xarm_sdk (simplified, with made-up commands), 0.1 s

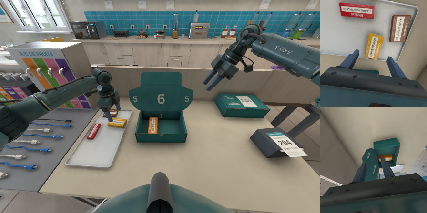R 563 -217 252, 7 41 -91, -100 0 -7, 41. L 544 244 92, 0 0 -100, 99 -16 0, 81. Base. Head 0 40. Camera 114 0 501, 77 0 -64, 0 -100 0
right.set_servo_cartesian([563.2, -217.2, 252.5, -175.4, 24.1, -88.2])
right.set_gripper_position(314)
left.set_servo_cartesian([544.5, 244.4, 91.8, 179.9, 0.0, 80.9])
left.set_gripper_position(628)
base.move(0.0, 0.0, 0.0)
head.move(-0.1, 40.0)

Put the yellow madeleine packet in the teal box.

right.set_servo_cartesian([563.5, -217.1, 252.2, -175.4, 24.1, -88.2])
left.set_servo_cartesian([545.5, 245.4, 58.8, 179.9, 0.0, 80.3])
left.set_gripper_position(602)
head.move(-0.1, 40.2)
